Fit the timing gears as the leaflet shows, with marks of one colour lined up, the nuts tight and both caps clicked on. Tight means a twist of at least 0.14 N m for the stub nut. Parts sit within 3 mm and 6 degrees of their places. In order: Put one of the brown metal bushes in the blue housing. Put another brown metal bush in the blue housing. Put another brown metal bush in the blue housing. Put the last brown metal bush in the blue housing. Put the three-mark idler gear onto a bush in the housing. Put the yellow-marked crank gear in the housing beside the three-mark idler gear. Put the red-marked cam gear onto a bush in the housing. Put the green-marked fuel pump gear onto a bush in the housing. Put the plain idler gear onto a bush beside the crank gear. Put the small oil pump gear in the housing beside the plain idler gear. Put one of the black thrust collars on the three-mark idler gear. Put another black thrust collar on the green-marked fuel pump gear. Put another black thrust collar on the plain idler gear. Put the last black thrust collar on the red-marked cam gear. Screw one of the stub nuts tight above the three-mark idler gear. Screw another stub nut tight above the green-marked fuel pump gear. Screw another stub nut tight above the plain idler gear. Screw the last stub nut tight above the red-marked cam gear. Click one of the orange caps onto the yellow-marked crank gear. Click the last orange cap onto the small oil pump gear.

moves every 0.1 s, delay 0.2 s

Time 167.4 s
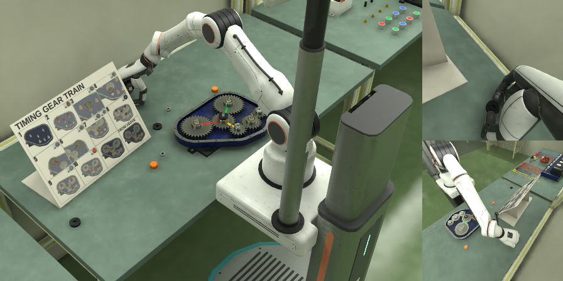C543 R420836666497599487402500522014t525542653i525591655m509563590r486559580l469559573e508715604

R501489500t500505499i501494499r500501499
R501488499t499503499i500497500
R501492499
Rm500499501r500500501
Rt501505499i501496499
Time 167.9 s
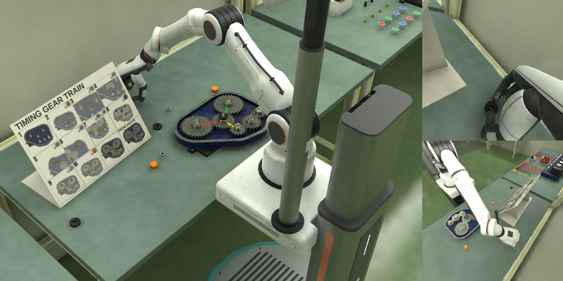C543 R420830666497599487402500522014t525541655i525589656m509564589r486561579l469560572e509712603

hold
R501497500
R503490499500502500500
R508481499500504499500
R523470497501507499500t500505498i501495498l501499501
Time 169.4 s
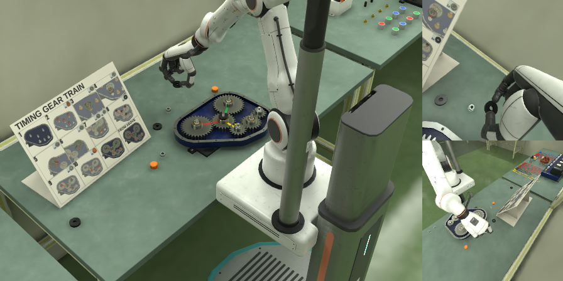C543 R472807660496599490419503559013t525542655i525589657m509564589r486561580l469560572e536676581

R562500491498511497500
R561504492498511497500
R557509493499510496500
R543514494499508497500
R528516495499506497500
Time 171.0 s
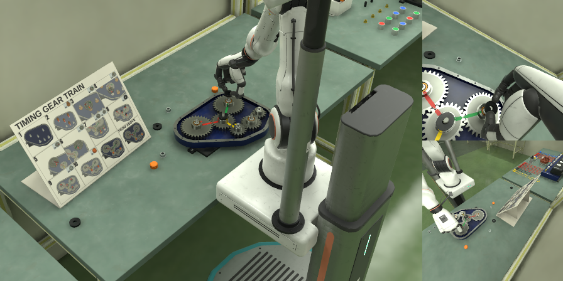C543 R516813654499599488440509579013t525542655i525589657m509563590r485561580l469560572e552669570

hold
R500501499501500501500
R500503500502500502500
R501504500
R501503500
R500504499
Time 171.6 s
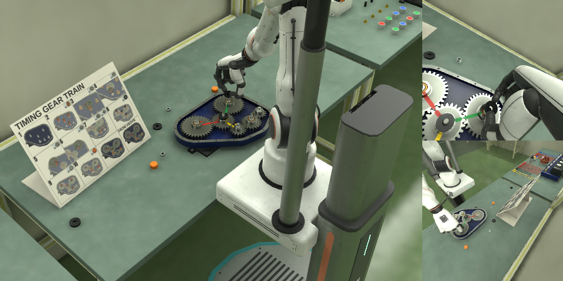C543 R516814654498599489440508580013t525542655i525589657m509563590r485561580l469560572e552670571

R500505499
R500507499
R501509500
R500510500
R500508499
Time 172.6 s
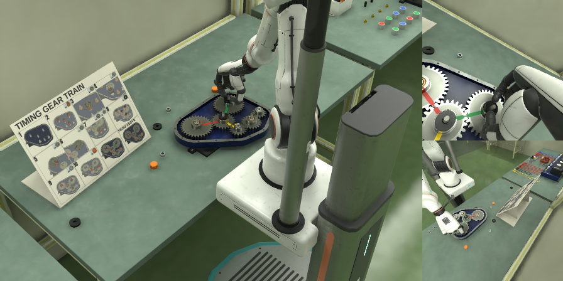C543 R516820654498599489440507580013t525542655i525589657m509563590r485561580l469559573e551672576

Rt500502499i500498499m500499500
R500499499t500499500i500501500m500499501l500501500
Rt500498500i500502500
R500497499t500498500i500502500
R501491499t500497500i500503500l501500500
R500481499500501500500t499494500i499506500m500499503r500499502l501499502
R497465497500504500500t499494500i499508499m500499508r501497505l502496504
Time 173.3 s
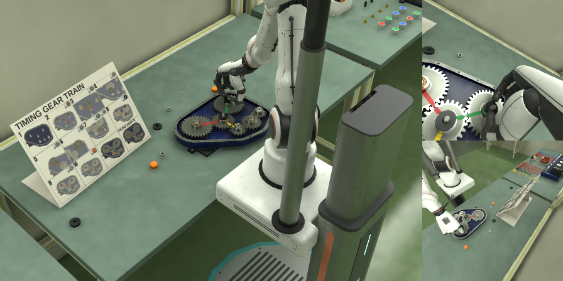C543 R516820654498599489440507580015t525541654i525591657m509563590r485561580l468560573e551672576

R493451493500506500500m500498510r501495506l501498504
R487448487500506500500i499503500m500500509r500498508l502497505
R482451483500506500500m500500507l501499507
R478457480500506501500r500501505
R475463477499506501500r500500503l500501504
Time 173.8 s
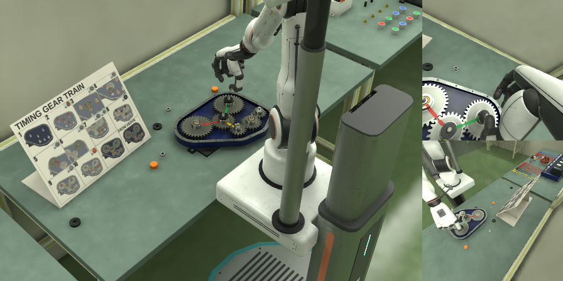C543 R513800652496599491446506584025t524534654i524599656m509561601r486557587l469556578e553665557

R472468474499506500500m500500501r500500503l500500502
R470471473499505500500
R469474472499505501500
R467476471499506501500
R465479469499506501500
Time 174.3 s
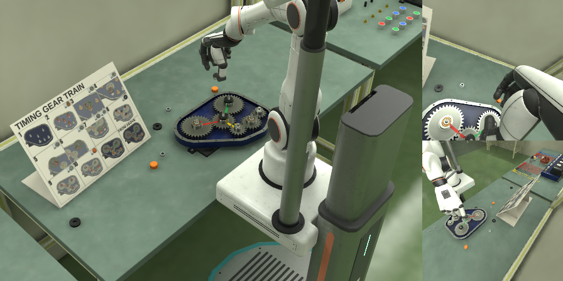C543 R498780639494600493456504590026t524533654i523600657m509562605r486557593l469555584e559664534

R462480466499506501500
R459482464499506501500
R455485460499506501500
R452490458499507501500
R451494457499507501500
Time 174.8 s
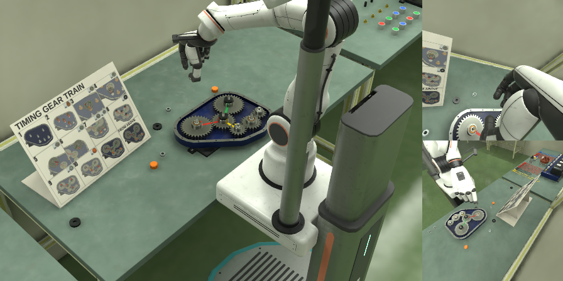C543 R478768621491599494468503595026t524534654i523600657m509562605r486557593l469555584e568665528

R451499457499507501500
R452505458499506501500
R457511462498506501500
R469516471498505500500
R482516482499503500500
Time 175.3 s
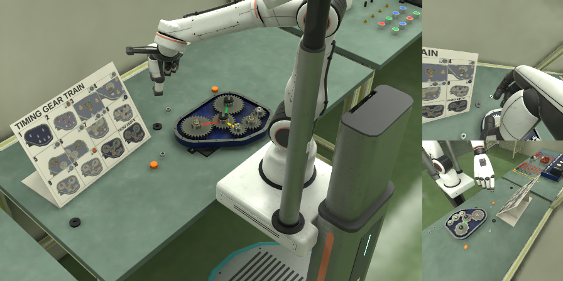C543 R454765601489599496480501598026t524534654i523600657m509562605r486557593l469555584e562664538

R492513492499501501500
R498508497
hold
R501500500
hold
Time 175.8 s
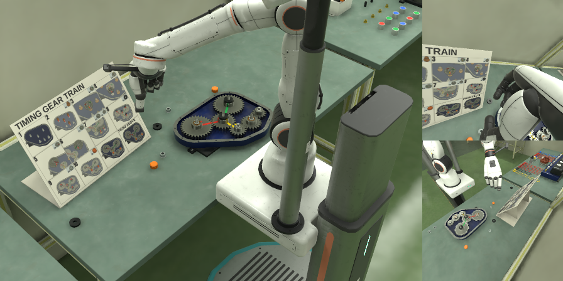C543 R442772589488599497487502599026t524534654i523600657m509562605r486557593l469555584e551664541

hold
hold
hold
R502499501
hold
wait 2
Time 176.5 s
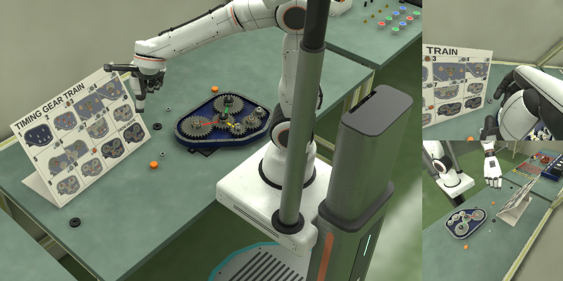C543 R442772589488599496487502599026t524534654i523600657m509562605r486557593l469555584e551664541

R501500500 B498502500
B489510500
B477521500
B468530500
B464534500
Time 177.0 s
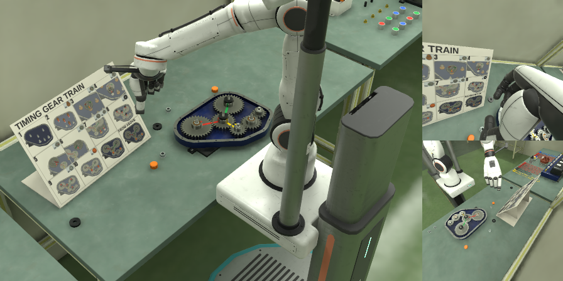C543 R442773588488599496487503599026t524534654i523600657m509562605r486557593l469555584e551664538

B466532500
B473524501
B484514501
hold
hold
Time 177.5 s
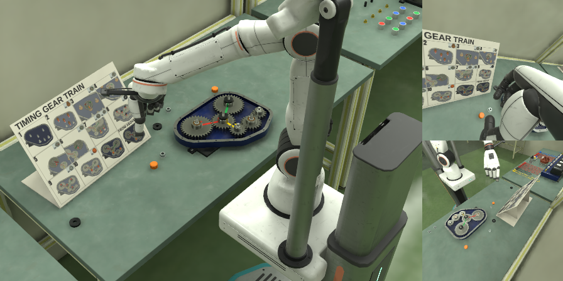C543 R444772561488599497487502599026t524534654i523600657m509562605r486557593l469555584e553664515

hold
hold
hold
hold
hold
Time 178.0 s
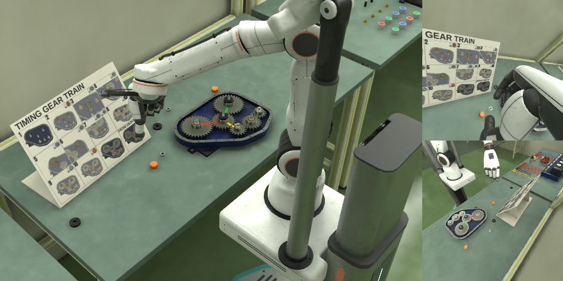C543 R444772561488599496487502599026t524534654i523600657m509562605r486557593l469555584e553664513

R501501500
R501504500e500505500
R501510500e500512500
R501516501e501518500
R501521501e500521500
R501525500e498521500
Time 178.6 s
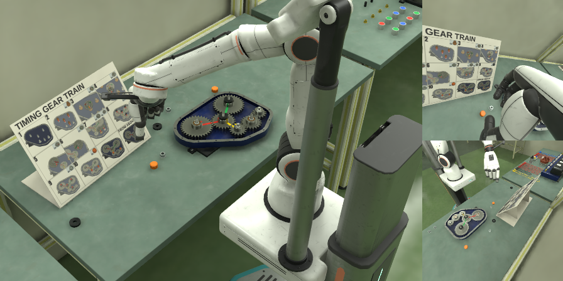C543 R444775561488599496487502599026t524534654i523600657m509562605r486557593l469555584e553666513

R501525500e498520500
R501521500e499520500
R501519500e500520500
R501519500e500520500
R501518500e501520500
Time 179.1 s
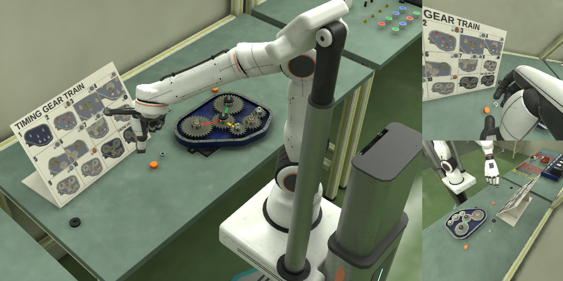C543 R444789561488599496487502599026t524534654i523600657m509562605r486557593l469555584e552678513

R501518501e501520500
R501519501e500520500
R501520500e500520500
R501519500e500520500
R501519500e500520500
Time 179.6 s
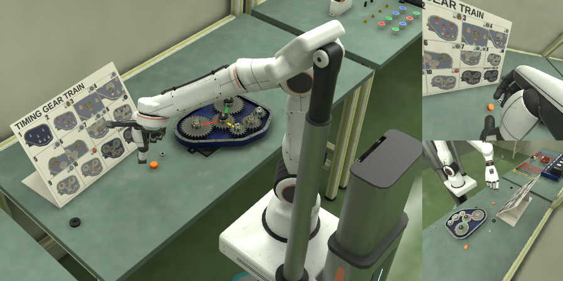C543 R444800561488599496487502599026t524534654i523600657m509562605r486557593l469555584e553689513

R501518500e500520500
R501520500e500520500
R501519500e500520500
R501516500e502520500
R501510500e503518499
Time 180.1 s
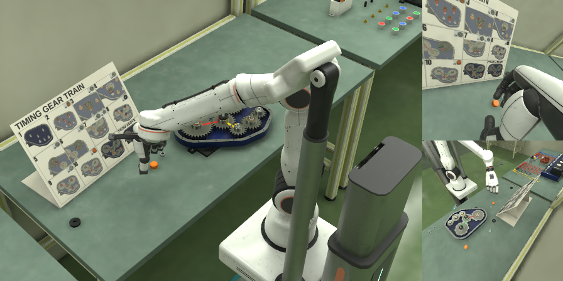C543 R444811561488599496487502599026t524534654i523600657m509562605r486557593l469555584e553700513

hold
R501500501
hold
hold
hold
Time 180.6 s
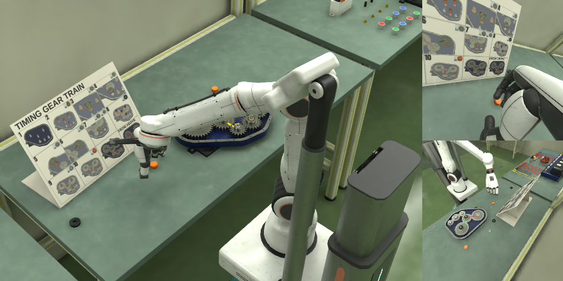C543 R444815561488599496487502599026t524534654i523600657m509562605r486557593l469555584e554706513

R497491497500501500500
R490482491500503500500
R476481480500505500500
R464487469500507500500
R457495463501508501500
R456502462501507501500
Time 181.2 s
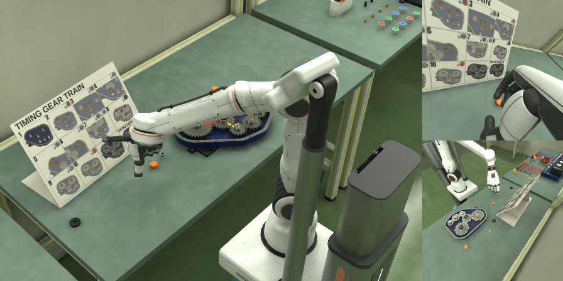C543 R441810559487599497490502599026t524534654i523600657m509562605r486557593l469555584e551707513

R456508461500507500500
R456512462499508501500
R457517463499507501500
R459521464500507501500
R463528467500507501500
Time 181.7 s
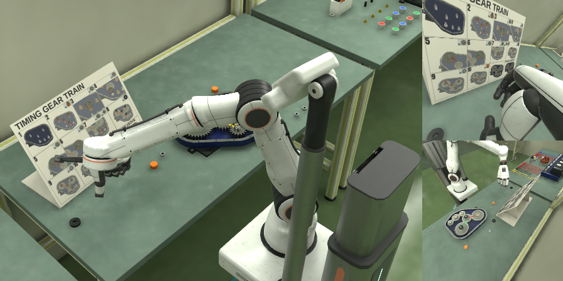C543 R415811536487599501507500600026t524534654i523600657m509562605r486557593l469555584e524713509

R468533472500506502500
R480530483500505502500
R491523491499503501500
R497514497499501501500
R499507499
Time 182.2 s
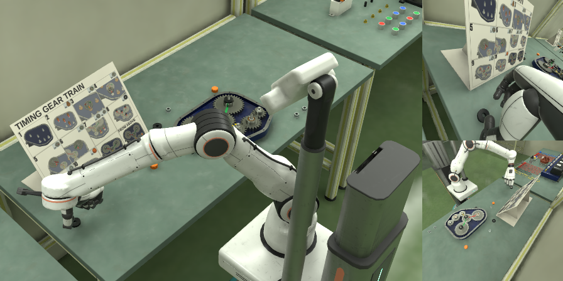C543 R397826520487599504520499598026t524534654i523600657m509562605r486557594l469555584e500729502

R501503500499500501500
hold
R501499500
hold
R501500500
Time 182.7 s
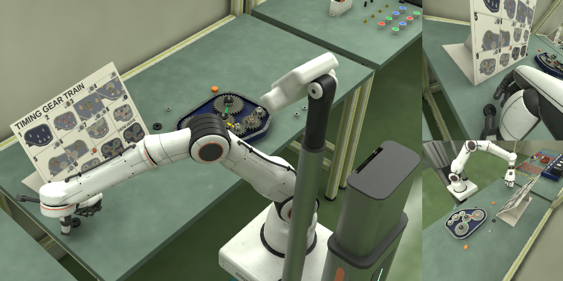C543 R396831520486599503521500598026t524534654i523600657m509562605r486557593l469555584e498731501

R501503500501501501500
R501507500
R501508500
R501507500
R501508500
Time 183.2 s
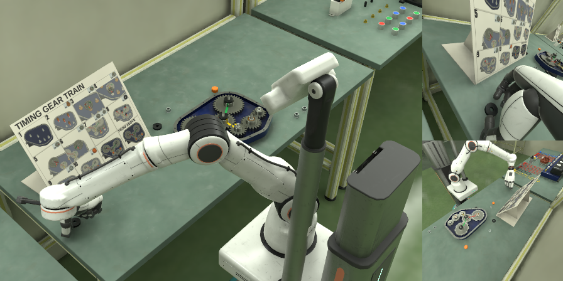C543 R395833519485599504522500597026t524534654i523600657m509562605r486557594l469555584e498731501

R502509500
R502507500
Rt500500501
hold
Rt500500502
Rt500503501i500498501
Rt500506501i500496501
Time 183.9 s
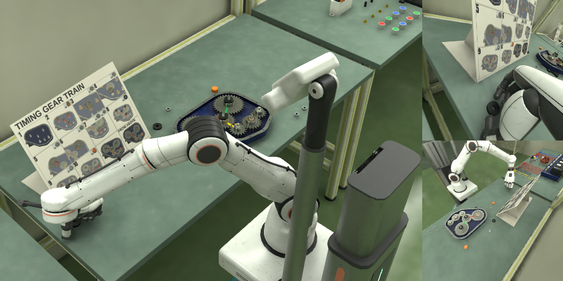C543 R395835519485599504522500598025t524534654i524599656m509562605r486557594l469555584e497732501

hold
Ri500496501
Ri500496501
Rt500501501
Rt500501501i500496501
R502506501t500502501i500496501
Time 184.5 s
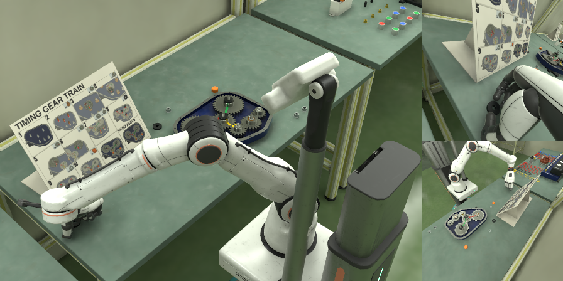C543 R395835519485599504522500598017t524540653i524594655m509562605r486557594l469555584e497732500

Rt501503501i500501501
Rt500500501i500499500
Rt500503500i500497499m500500497r500500497l501501497
Rt501506499i501493498m500499495r500500496l501501496
Rt501507499i501493498r500500496
Rt501507499i501492498m500500495r500500496l501501496
Rm500500495r500500496
Rt501508499r500501496l501501497
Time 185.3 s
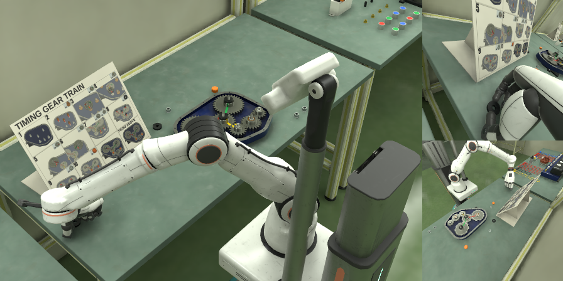C543 R395836519485599504522500598013t524541653i525591655m509561601r486557590l470556581e497732501

Rm500500496r500501496l500501497
Rm500500496r500501496l500501497
hold
Rm500501497r499501497l500501497
hold
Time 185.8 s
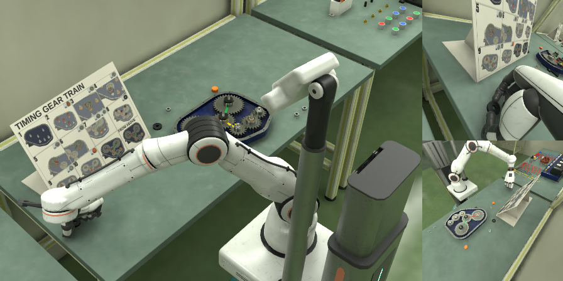C543 R395836519485599503522500598013t524541653i525590655m509561594r486558584l470558576e497732501

R502505501m500502498r500502498
R502500501
R502495501m500502498r500502498
R501492501
R501491500t500509497i501492498
